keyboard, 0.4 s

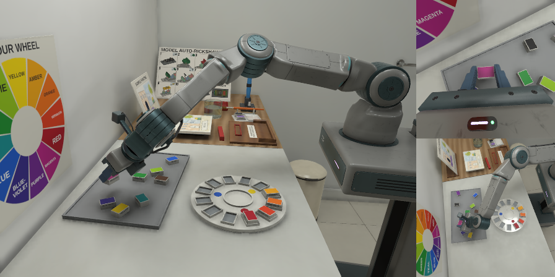R -242 391 702, -60 72 34, 48 -1 88, 36. Base. Camera 463, 1 37 93, 100 -4 0

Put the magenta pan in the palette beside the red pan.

> d88 r14 s28 q3 x4
